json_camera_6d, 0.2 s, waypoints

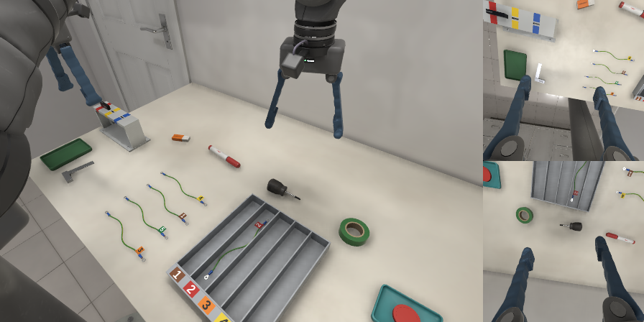R 125 -72 525, 6 75 66, -94 -18 28, 122. L -393 -166 625, 5 75 66, 79 37 -49, 124. Camera 529, -5 -75 -66
{"right": {"position": [0.125, -0.072, 0.525], "rotation": [-0.331, 0.640, -0.694, -0.942, -0.180, 0.283], "gripper": 0.122}, "left": {"position": [-0.393, -0.166, 0.625], "rotation": [0.610, -0.546, 0.574, 0.790, 0.371, -0.487], "gripper": 0.124}}

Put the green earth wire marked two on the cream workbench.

{"right": {"position": [0.093, -0.020, 0.530], "rotation": [-0.015, 0.665, -0.747, -0.998, 0.032, 0.048], "gripper": 0.082}, "left": {"position": [-0.393, -0.166, 0.625], "rotation": [0.611, -0.547, 0.573, 0.790, 0.372, -0.487], "gripper": 0.124}}
